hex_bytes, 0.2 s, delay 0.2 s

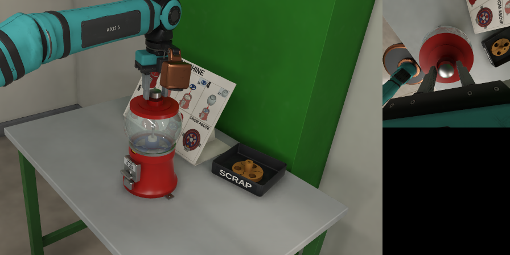R -54 477 1041, -1 100 0, 87 1 50, 46. Camera 776, 5 48 87, 100 -9 0

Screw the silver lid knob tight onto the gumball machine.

8018037F78137FA2C0959
